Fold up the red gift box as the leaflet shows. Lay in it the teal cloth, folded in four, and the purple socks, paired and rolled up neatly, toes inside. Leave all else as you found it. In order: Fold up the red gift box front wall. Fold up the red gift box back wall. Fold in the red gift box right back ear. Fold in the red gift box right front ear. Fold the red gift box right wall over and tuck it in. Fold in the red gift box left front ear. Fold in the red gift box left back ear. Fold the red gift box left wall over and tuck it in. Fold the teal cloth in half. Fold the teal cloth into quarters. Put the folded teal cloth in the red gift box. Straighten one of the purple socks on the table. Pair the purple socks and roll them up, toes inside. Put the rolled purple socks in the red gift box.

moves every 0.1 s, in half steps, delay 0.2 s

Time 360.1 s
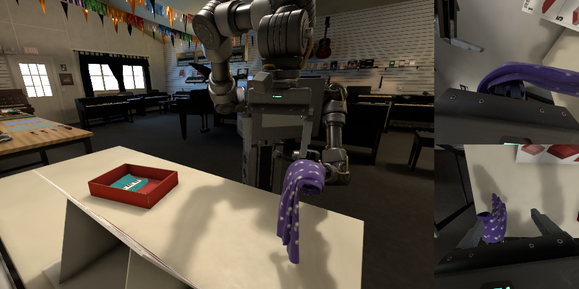C517 R529537351500600500407500536100e500463408 L550556353464485408486598489004e622597446

hold
hold
hold
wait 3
R498500501500508500500 L504496505500502500500
R496500500499516498500 L508492507500504500500
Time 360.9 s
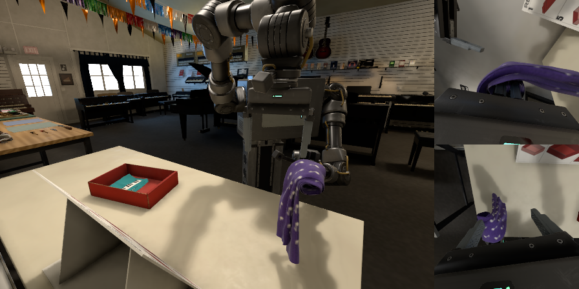C517 R529537351500600500407500536100e500463408 L550556353464485408486598489004e622597446

R496500500501526497500 L511488510500508500500
R496500500501534497497 L512486512501510502500
R496500500504538498500e497502497 L514484516501510502500
R496500500504538498500 L515482518500508500500
R496500500504538498500e500500500 L514482516500508500500
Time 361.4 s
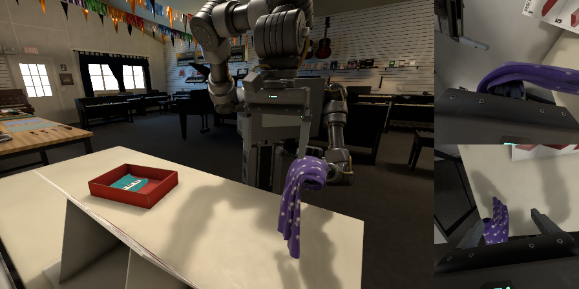C517 R528537351501600501416501554100e498464407 L552553355460485410485598490004e628597446

R496502500504538498500 L513484514500510500500
R495500498503538497500 L513486514500510500500
R496502500505538496497e493506494 L514484516500510500500
R496502500505536498500 L513486514501508502500
R498500501505536498500e501502497 L513484514499508503500
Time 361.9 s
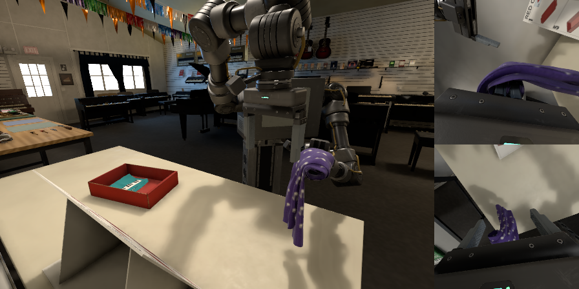C517 R527537351504600503439500579094e497465406 L556549359453485413485598491004e637597445

R498502501505538498500 L513484514499510503500
R497502499507538497500e497502499 L512486512500510500500
R497502499507538497500 L510486513500508500500
R497502499508538499497 L510488513500508500500
R498502501508536499500e502502499 L512486512500510500500
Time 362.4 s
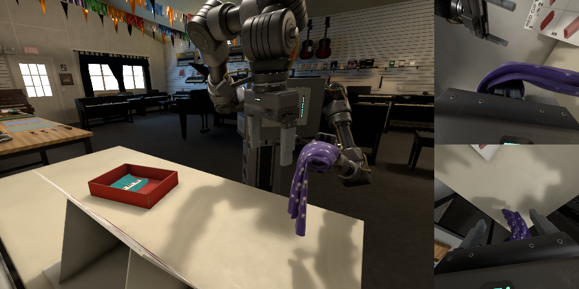C517 R526538351508599507468496595094e496466406 L559546363446485417484598492004e644596443

R500502500510536498500 L512486512500510500500
R501500502510536498500 L512488512501508502500
R501504502510536498500e494508496 L512488512501508502500
R498502501510536498500 L511488510500508500500
R498502501510536498496e497502499 L509488511500508500500
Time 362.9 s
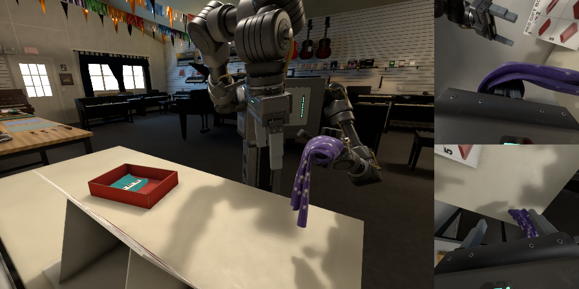C517 R526538351513599511500489599091e496468404 L562542366440485421483598493004e652593441

R503502501512536497500 L509490511500508500500
R501504502512536497500 L511488510500508500500
R501504502514536498500e498510496 L509488511500508500500
R501506502514536498500 L509490509501508502500
R502504504514534498500e498506496 L509490509501508502500
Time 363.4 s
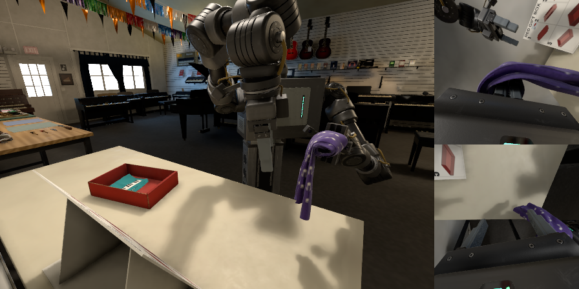C517 R526539351520597516534477591087e496470403 L565539369435485426483598494004e659589439

R502504504516534497497 L511488510500508500500
R502504504516534497500e499508494 L509490511500508500500
R502506504518534496500 L509492509500508500500
R502506504519532498500e496510495 L509490509501508502500
R502506504521532497500 L509490509500508500500
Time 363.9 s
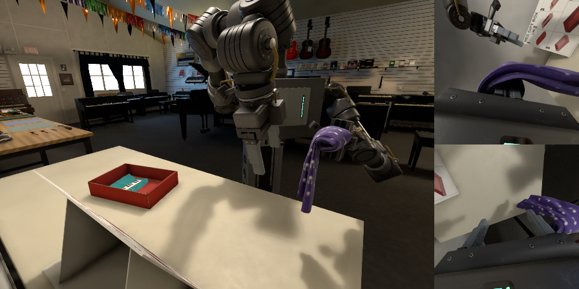C517 R526540352527594522557466575084e495472402 L567537371430485430483598496004e666586438

R504504505521532497500 L509492509500508500500
R504506505521532497497e497514493 L509492509500508500500
R504506505522532499500 L508490507501506502500
R502506505523530498500e494510496 L508492507501506502500
R504506505522528499500 L508492507500506500500
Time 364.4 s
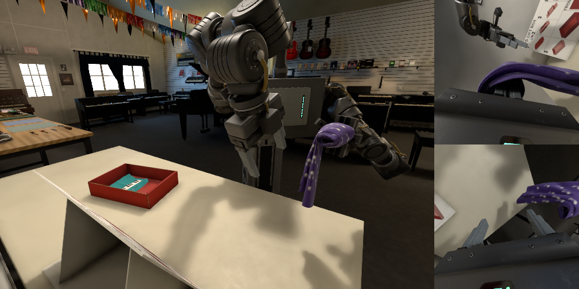C517 R527542352537588529574453549084e495476400 L569535373426485435483598497004e671582437

R502506504519524498500 L507494506500506500500
R503504503515518500500e496510495 L506494504500504500500
R501502502513514499500 L503496503500504500500
R501500502
hold
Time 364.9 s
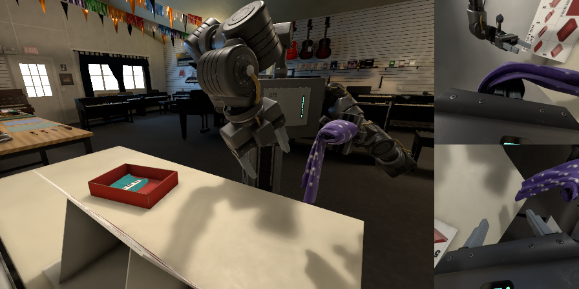C517 R528543353544583535581447524081e495478399 L571533375423485438482598497004e675579436

hold
hold
hold
hold
B500500498
